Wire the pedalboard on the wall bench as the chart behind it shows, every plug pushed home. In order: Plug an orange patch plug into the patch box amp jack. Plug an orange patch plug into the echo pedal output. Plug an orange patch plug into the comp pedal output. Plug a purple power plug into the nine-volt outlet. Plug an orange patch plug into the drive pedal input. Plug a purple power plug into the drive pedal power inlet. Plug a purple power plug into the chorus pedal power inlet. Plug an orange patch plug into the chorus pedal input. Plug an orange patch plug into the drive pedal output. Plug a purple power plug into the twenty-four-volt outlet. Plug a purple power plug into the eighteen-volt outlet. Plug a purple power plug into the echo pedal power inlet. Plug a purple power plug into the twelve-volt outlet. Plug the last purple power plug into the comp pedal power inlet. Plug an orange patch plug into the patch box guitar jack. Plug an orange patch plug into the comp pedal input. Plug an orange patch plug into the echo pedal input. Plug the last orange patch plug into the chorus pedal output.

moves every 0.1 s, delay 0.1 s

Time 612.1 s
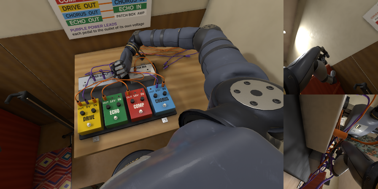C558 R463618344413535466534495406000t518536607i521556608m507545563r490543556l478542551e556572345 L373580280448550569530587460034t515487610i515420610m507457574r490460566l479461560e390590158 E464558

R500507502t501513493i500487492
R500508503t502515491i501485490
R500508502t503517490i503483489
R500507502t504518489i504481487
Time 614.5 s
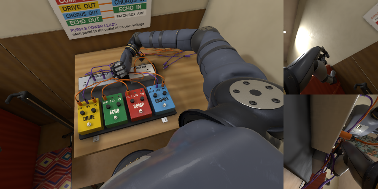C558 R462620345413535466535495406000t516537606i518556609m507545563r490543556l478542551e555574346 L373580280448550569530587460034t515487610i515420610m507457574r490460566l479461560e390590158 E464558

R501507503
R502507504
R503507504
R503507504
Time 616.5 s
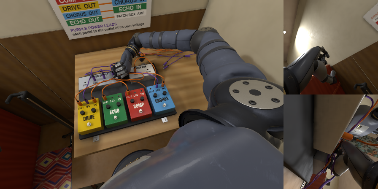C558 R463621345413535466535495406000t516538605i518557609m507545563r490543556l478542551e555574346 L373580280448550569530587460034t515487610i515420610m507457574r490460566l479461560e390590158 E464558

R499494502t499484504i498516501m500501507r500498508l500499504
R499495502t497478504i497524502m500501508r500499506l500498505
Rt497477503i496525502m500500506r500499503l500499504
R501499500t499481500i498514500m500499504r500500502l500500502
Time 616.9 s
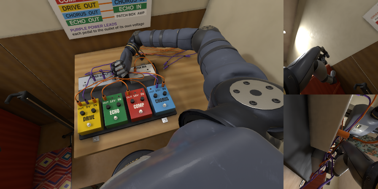C558 R463619345413535466534495406023t515522610i516574610m507545571r490541563l478540556e555573345 L373580280448550569530587460034t515487610i515420610m507457574r490460566l479461560e390590158 E464558

R507496502t500488498i499503500m500499503r500500502l501500502
R514491505501500500500t501492498r500500502
R517484506502500496500r500500502l501500502 L501500500
R516479506503500491500t501499499i500499500
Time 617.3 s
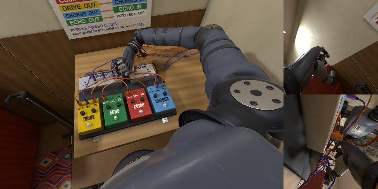C558 R466616346413536466534496406040t515507609i515581610m507544575r490541565l479539558e558572345 L373580280448550569530586460034t515487610i515420610m507457574r490460566l479461560e390590158 E464558

R511477504504500488500t500501499r500499501e507475503
R507478503505500485500t500502500l500500501e503474503
R505478503506501484500t500502500
R504477502506501484500t500502500
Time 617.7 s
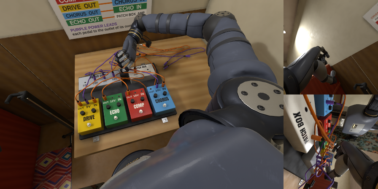C558 R471607348422555469534496406037t515510609i515580610m507544575r490540566l479539559e562563346 L373580280448550569530587460034t515487610i515420610m507457574r490460566l479461560e391590158 E464558

R503477501506500485500t500501500
R502477500506500484500t500501500
R501477501506501484500
R501477501506500485500
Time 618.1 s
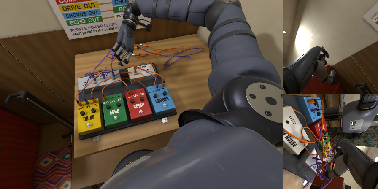C558 R472598348438574476533497405034t516513609i515580610m507544575r490540566l479539560e560553347 L373580280448550569530586460034t515487610i515420610m507457574r490460566l479461560e390590158 E464558

R501479500506500484500
R501479500506500485500t500500501
R501483499505500488500
R501488500503500491500
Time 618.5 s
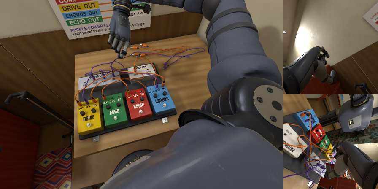C558 R474589349456588484532499405035t515513609i515580610m507544575r490540566l479539560e554545347 L373580280448550569530586460034t515487610i515420610m507457574r490460566l479461560e390590158 E464558

R500494500501500495500
R500498500
hold
hold
B500500501
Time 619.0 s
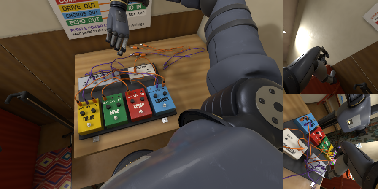C558 R474587349461591485532498405034t515513610i515580610m507544575r490540566l479539560e552542347 L373580280448550569530586460034t515487610i515420610m507457574r490460566l479461560e390590158 E464558

B500500511
B500500529
R498500499 L499500499 B500500544
B500500550
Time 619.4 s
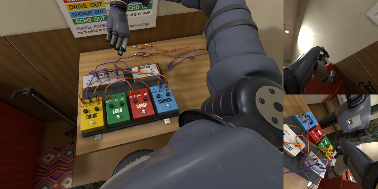C558 R474587349461591485532498405034t515513610i515580610m507544575r490540566l479539560e554542346 L373580280448550569530586460034t515487610i515420610m507457574r490460566l479461560e389590159 E464558

L499500498 B500500544
B500500529
L502499501
R503500501 L502499502
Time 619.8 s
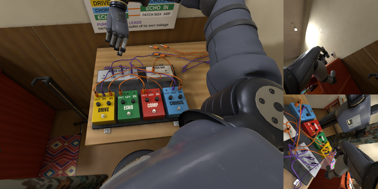C558 R474587349461591485532498405034t515513610i515580610m507544575r490540566l479539560e552542348 L373580280449550569530586460034t515487610i515420610m507457574r490460566l479461560e391590158 E464558

R502500501 L501500502
hold
hold
hold
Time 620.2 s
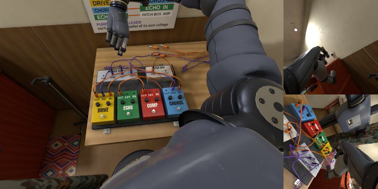C558 R474587349461591485532498405034t515513610i515580610m507544575r490540566l479539560e552542347 L373580280448550569530586460034t515487610i515420610m507457574r490460566l479461560e390590158 E464558

hold
R506500502500504499500t501503497i501497497
R512501504500509497500t502511497i502489497
R518501505500513495500t502512497i502488498
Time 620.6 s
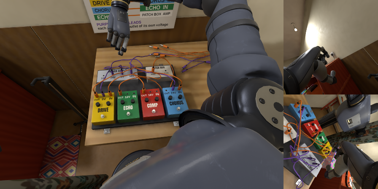C558 R476587350462592487528498404032t516515608i516578609m507544575r490540566l479539560e553542347 L373580280448550569530586460034t515487610i515420610m507457574r490460566l479461560e391590158 E464558

R521501507500516495500t501511499i501489500
R522501507500517495500t500508499i500495500
R522501507500518494500t499499500i500498499m500500499
R521501508500517494500t500502498i501493496m500500497r500500498l500500498
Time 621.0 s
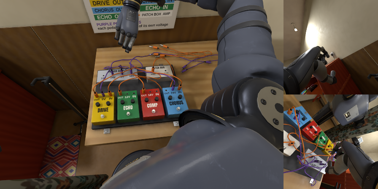C558 R485588353467594496504497400013t517528606i517567608m507544575r490540566l479539560e563542345 L373580280448550569530587460034t515487610i515420610m507457574r490460566l479461560e390590158 E464558

R521501508500517494500t500498500i500498500m499500500r500500501l501500500
R521502507499517494500t501502500i500500501m500500501r500500501
R522501507499517494500t500504499i500497500m500500501r500501500l501500500
R522501507499517495500t501511496i502490495m500500497r500500497l500500498
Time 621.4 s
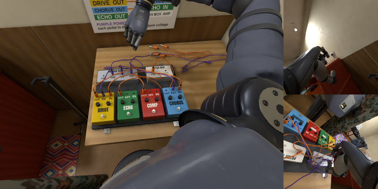C558 R494589357476597503477497403012t517527606i518564607m506544574r490540566l479539559e573543342 L373580280448550569530586460034t515487610i515420610m507457574r490460566l479461560e390590158 E464558

R522501508498517495500t500501501i500501501m499500500r500500499l500500501
R522501508497517495500i499505502m500500501r500500501l500500501
R521502508497517495500r500500502
R521502508497517495500
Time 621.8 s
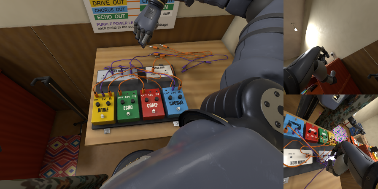C558 R504589360485599505452497412008t517531606i518564607m506544574r490540566l479539559e582544338 L373580280448550569530586460034t515487610i515420610m507457574r490460566l479461560e390590158 E464558

R522501507497517495500t500499500
R522501507497517495500
R522501508497517496500
R522501508496517496500
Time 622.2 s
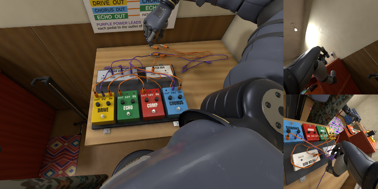C558 R514590364493600503431498428010t517529607i517565608m506544574r490540566l479539560e590546333 L373580280448550569530587460034t515487610i515420610m507457574r490460566l479461560e390590158 E464558

R522502508496517496500
R522502508495517497500
R522501508495517497500
R522501508495517497500
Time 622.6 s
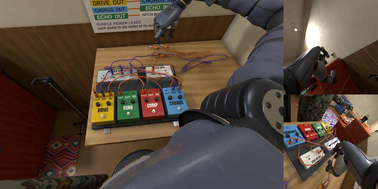C558 R524591367498600497414497448010t517529607i517565608m506544574r490540566l479539560e596548328 L373580280448550569530586460034t515487610i515420610m507457574r490460566l479461560e390590158 E464558

R522501508495517498500
R522501508495517498500
R523502507495517498500
R523502507495517498500
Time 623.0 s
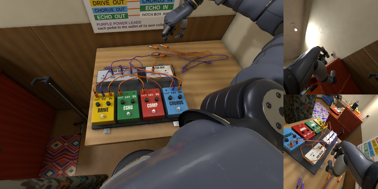C558 R534591370500599490404498472010t517529607i517565608m506544574r490540566l479539560e601551324 L373580280448550569530587460034t515487610i515420610m507457574r490460566l479461560e390590158 E464558

R522502508494517498500
R522501508494517499500
R523501508495517500500
R523502508495517500500
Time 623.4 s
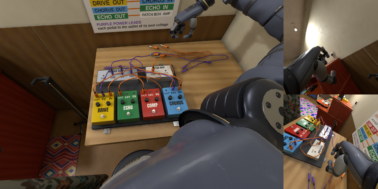C558 R544592374498598481400498499010t517529607i517565608m506544574r490540566l479539560e606553319 L373580280448550569530586460034t515487610i515420610m507457574r490460566l479461560e390590158 E464558

R523502507494517500500
R522501507494517501500
R522501508495517502500e507508490
R523502507495517502500e506509489
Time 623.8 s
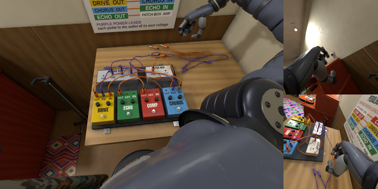C558 R553593377492596474403498525010t517529607i517565608m506544574r490540566l479539560e609555315 L373580280448550569530586460034t515487610i515420610m507457574r490460566l479461560e390590158 E464558

R523503507495517501500e506507490
R521509507495517501500e506504490
R519518506495517502500e506507489
R515531504495516502500
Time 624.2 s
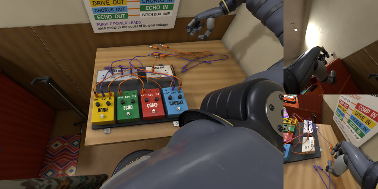C558 R563597380481593469415499552010t517529607i517565608m506544574r490540566l479539560e613559309 L373580280448550569530587460034t515487610i515420610m507457574r490460566l479461560e390590158 E464558

R510542503495515502500
R506549502496513502500
R503549501498511502500
R501541500499508502500
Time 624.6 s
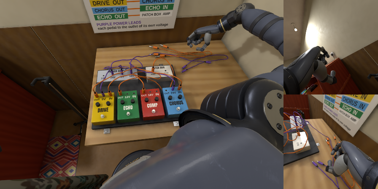C558 R566617381471590468427500568010t517529607i517565608m506544574r490540566l479539560e614560306 L373580280448550569530586460034t515487610i515420610m507457574r490460566l479461560e390590158 E464558

R500529499499506501500
R500515500
R500505500
hold
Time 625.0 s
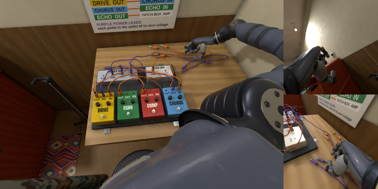C558 R566625381469590469430500572010t517529607i517565608m506544574r490540566l479539560e614560307 L373580280448550569530586460034t515487610i515420610m507457574r490460566l479461560e390590158 E464558

hold
R492512492500496500500
R484525485500492500500e496496508
R485527487501494500500e496493509
R492522493e496493508
